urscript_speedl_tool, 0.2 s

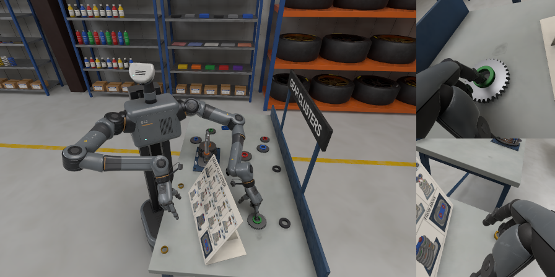R -148 877 679, 36 93 3, -11 8 -99, 63, tips 16 -8 123, 28 100 125, 6 44 75, -13 40 66. L 212 1004 764, -18 98 0, -71 -13 69, 72, tips 17 13 122, 29 -107 123, 6 -44 74, -13 -40 66. Base. Camera 1881, 0 58 81, 100 0 0

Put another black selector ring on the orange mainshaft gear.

speedl(in_tool([0.000, 0.000, 0.000, 0.00, 0.00, 0.00]), a=5) # right
rq_move(88) # right
set_thumb([0.000, 0.000, 0.000]) # right
set_index([0.000, 0.000, 0.000]) # right
set_middle([0.000, 0.000, 0.000]) # right
set_ring([0.000, 0.000, 0.000]) # right
speedl(in_tool([-0.082, 0.109, 0.003, 0.00, 0.00, 0.00]), a=5) # left
rq_move(70) # left
set_thumb([0.000, 0.000, 0.000]) # left
set_index([0.000, 0.000, 0.000]) # left
set_middle([0.000, 0.000, 0.000]) # left
set_ring([0.000, 0.000, 0.000]) # left
set_base([0.000, 0.000, 0.00])
